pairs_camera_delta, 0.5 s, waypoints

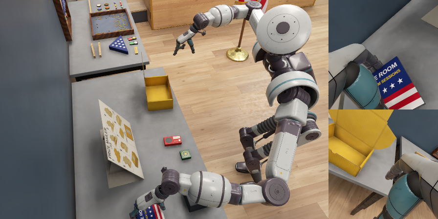R 139 -412 1900, 2 69 72, -99 11 -8, 83, tips 21 -14 152, 22 124 154, 8 54 93. L -78 497 1270, 5 77 63, 95 -23 20, 119, tips 22 18 150, 30 -125 155, 6 -122 155. Base. Camera 1303, -2 -69 -72

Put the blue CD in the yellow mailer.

R: position x=+1 y=+0 z=+0 grip=+1 index index_x=+0 index_y=+5 index_z=-2 middle middle_x=+0 middle_y=+0 middle_z=+1 | L: position x=+6 y=-92 z=-36 rotation rx=+0.1 ry=+3.1 rz=+3.3 grip=-13 thumb thumb_x=-1 thumb_y=-23 thumb_z=+3 index index_x=+0 index_y=+15 index_z=+3 middle middle_x=+0 middle_y=+7 middle_z=+0 | base forward=+0 left=+0 turn_left=+0.0
